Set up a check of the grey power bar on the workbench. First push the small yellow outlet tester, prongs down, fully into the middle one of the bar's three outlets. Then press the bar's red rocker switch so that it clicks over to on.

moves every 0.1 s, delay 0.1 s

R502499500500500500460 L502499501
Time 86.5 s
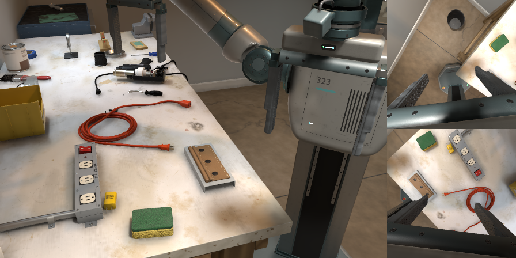C531 R465573466500600500412500548128e480532545 L547575366500600500412500548128e630523353

R500504494500503500460 L502499501
R497513484500507500480
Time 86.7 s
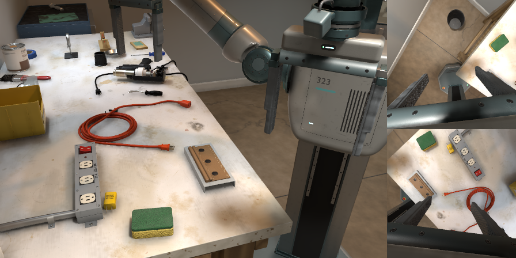C531 R465573465500600500413500549088e480532545 L547575366500600500412500548128e630523353

R493524472500512500500
R490534461500516500500
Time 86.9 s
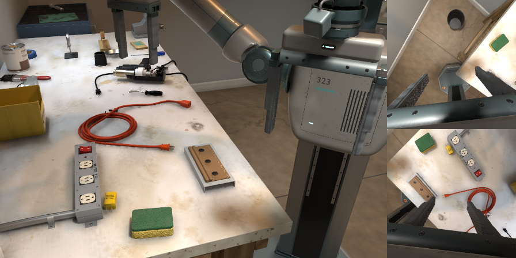C531 R464577461500600500416500554087e479530542 L547575367500600500412500548128e630523353

R488540455500519501500
R487543453499520501500
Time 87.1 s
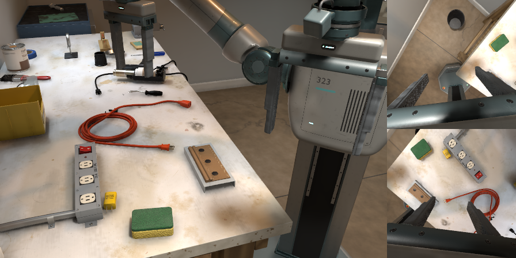C531 R461584453500600501422500563087e477528536 L547575366500600500412500548128e630523353

R487544453499521501500e489486455
R487545453499521500500e489488452
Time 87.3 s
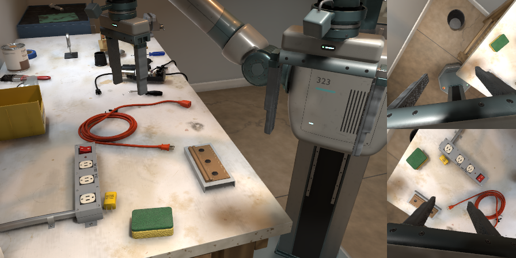C531 R459592445500600501431499572087e475525528 L547575366500600500412500548128e630523353

R488546454499521500500
R488547454499521501500
